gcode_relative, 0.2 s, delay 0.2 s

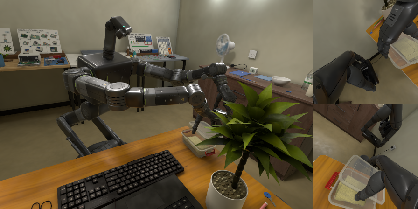R 703 20 85, -1 -3 -100, 56 83 -3, 96, tips 15 -13 122, 21 106 123, 4 101 126, -12 102 121, -28 99 105. L 740 159 137, 0 0 -100, -86 50 0, 58, tips 15 3 126, 15 -95 127, 6 -45 63, -10 -43 56, -22 -42 51. Base. Camera 871 -685 535, -48 76 -43, 83 56 6

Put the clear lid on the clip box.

T1 G91 G1 X-12.4 Y-24.2 Z9.4 A1.1 B0.0 C0.8 S86.0
T2 G91 G1 X-10.6 Y-42.4 Z-8.3 A0.3 B0.5 C0.2 S42.7
